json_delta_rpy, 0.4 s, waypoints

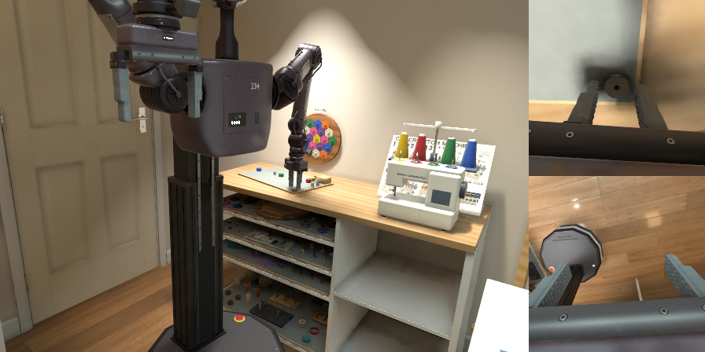R 399 -433 1200, 0 0 -100, 0 -100 0, 110. L -83 529 794, 0 0 -100, 98 -18 0, 41. Base. Camera 905 -739 1251, -66 71 -25, 73 69 3

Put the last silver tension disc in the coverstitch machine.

{"right": {"position": {"x": -0.1, "y": 0.5, "z": 0.3}, "rotation": {"roll": 0.0, "pitch": -0.1, "yaw": 0.0}}, "left": {"position": {"x": 0.8, "y": 0.5, "z": -11.6}, "rotation": {"roll": 0.6, "pitch": 0.0, "yaw": 0.2}}}
